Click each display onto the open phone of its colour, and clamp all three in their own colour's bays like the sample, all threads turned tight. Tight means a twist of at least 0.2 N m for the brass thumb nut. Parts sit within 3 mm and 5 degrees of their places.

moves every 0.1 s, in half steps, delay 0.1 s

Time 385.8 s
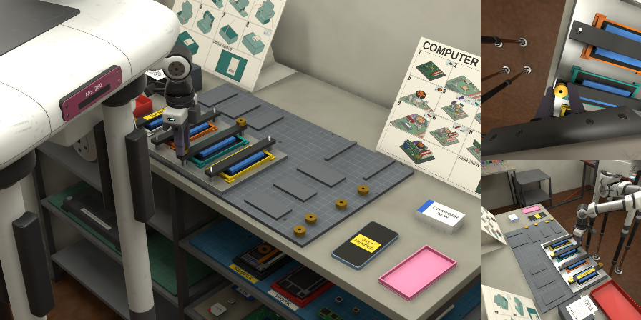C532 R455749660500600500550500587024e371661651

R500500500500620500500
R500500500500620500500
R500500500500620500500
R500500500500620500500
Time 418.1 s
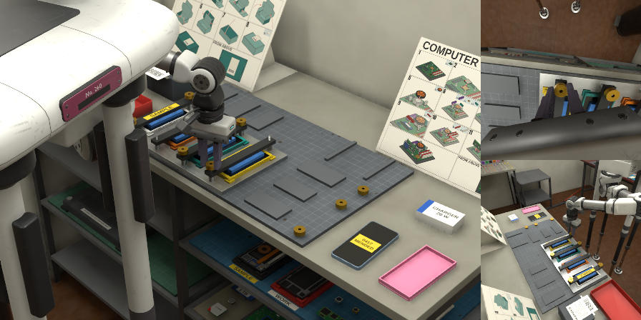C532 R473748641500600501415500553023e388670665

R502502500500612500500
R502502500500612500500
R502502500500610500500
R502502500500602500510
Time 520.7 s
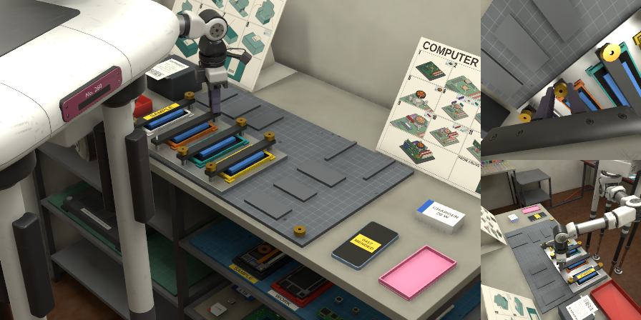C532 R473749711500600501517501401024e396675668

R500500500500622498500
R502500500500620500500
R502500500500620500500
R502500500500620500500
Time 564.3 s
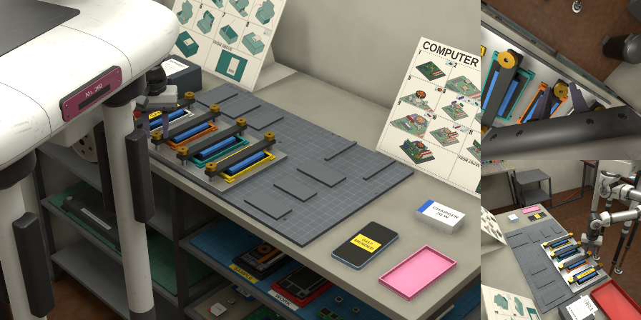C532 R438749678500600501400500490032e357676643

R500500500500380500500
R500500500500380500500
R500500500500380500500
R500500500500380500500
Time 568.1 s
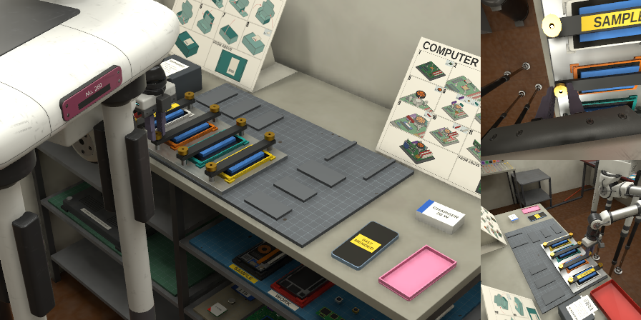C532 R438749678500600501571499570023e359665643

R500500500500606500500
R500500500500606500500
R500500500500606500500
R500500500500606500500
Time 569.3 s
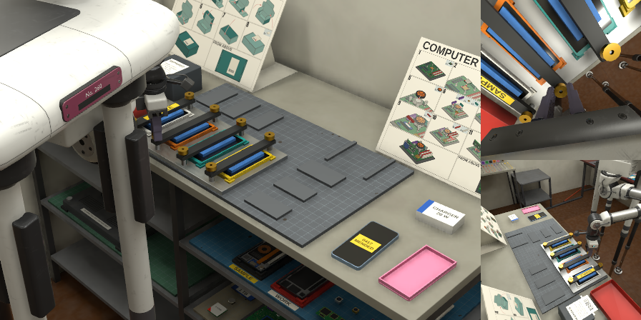C532 R438749678500600501519501402023e357672643

R500500500500570500500
R500500500500570500500
R500500500500570500500
R500500500500570500500
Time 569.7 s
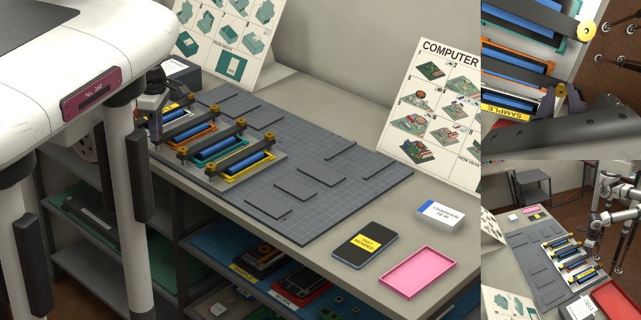C532 R438749678500600501471501404023e357673643

R500500500500570500500e496510499
R500500500500570500500
R500500500500570500500
R500500500500570500500
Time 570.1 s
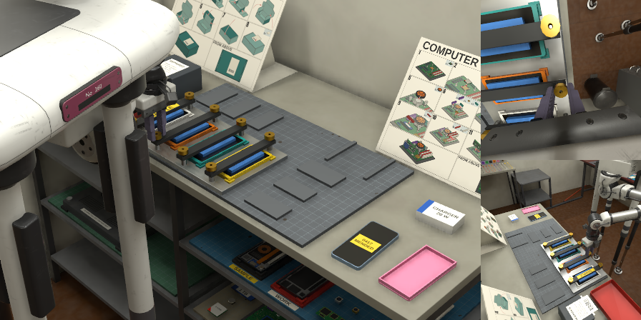C532 R438749678500600501429500429024e357675643

R500500500500568500500
R500500500500568500500
R500500500500570500500
R500500500500570500500
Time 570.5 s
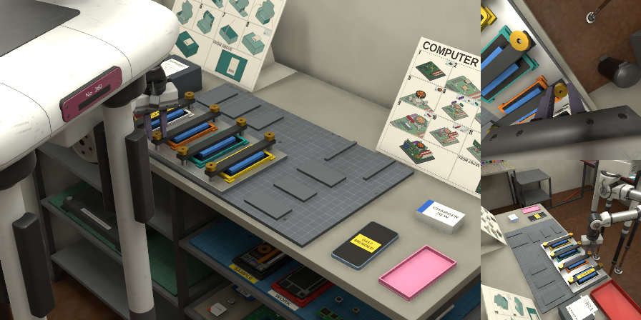C532 R438749678500600501405500470024e356676643

R500500500500570500500
R500500500500570500500
R500500500500570500500
R500500500500570500500
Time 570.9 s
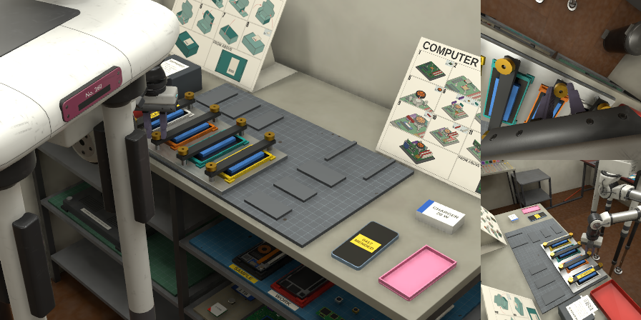C532 R438749678500600501402500518024e356676643

R500500500500570500500
R500500500500570500500
R500500500500568500500
R500500500500554500500
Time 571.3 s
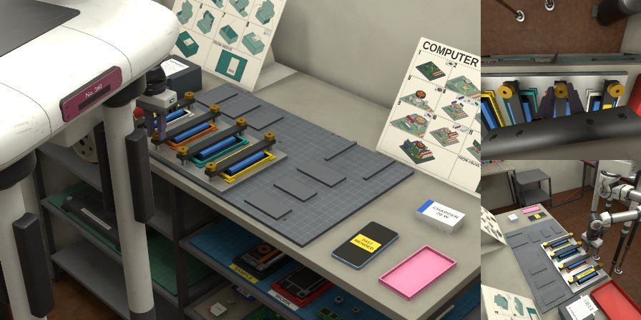C532 R438749678500600501424499565023e356677643

R500500500500480500500
hold
hold
hold
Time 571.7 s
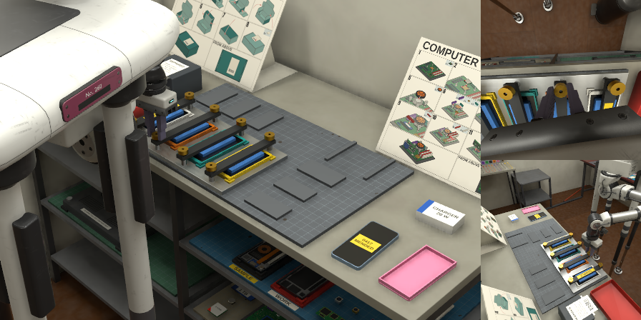C532 R438749678500600501419499559023e356677643

hold
R500500500500498500510
R500500500500498500509
hold
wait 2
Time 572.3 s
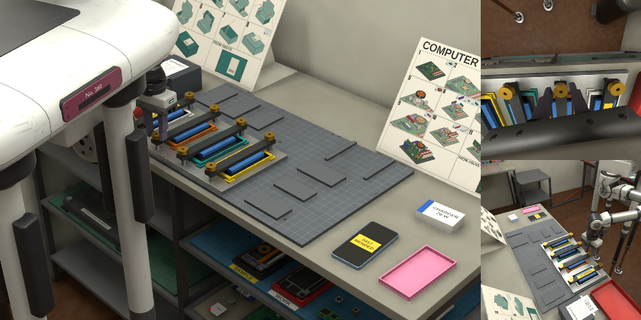C532 R438749678500600501419499559032e356677643

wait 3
R500482500
R499462498500500500540
R497446493500500500540
R498440483500500500540
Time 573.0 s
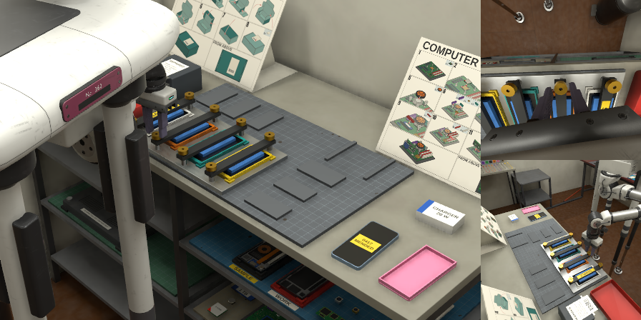C532 R438746678500600501419499558032e356675642

R497430470500500500540
R493420461500500500540
R493420457
R493428461
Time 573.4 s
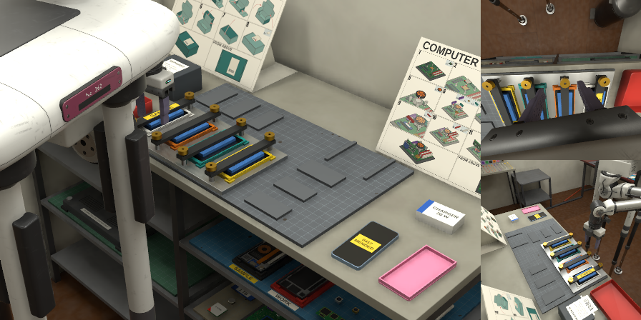C532 R437732673500600501419499558069e354668638

R496440466
R496450472
R497460477
R496470483
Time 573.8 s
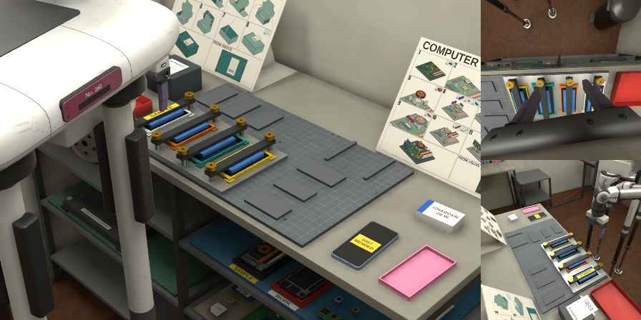C532 R436719665500600502419499558080e352662632

R498482491
R499490496
hold
hold
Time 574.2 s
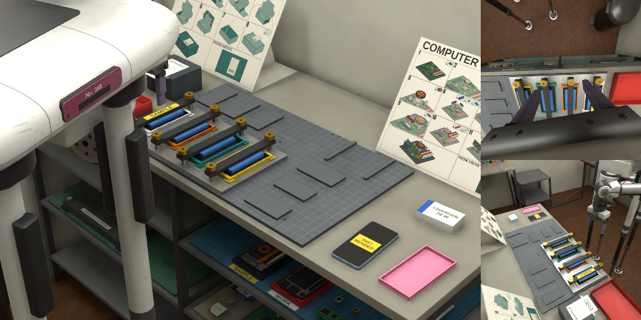C532 R436714663500600501419499558080e352660630

hold
hold
hold
hold
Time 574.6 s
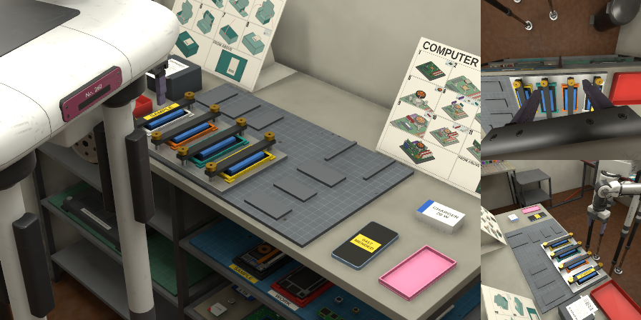C532 R436714663500600501419499558080e352660630

hold
hold
hold
hold
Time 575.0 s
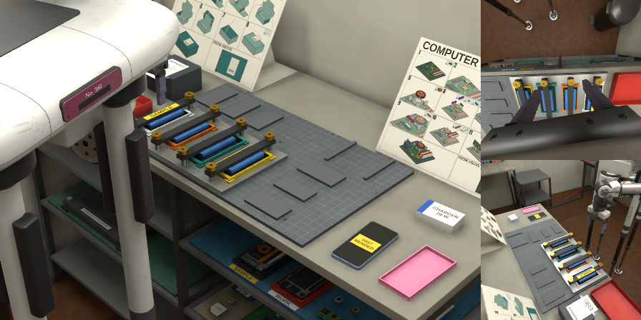C532 R436714663500600501419499558080e352660630

done
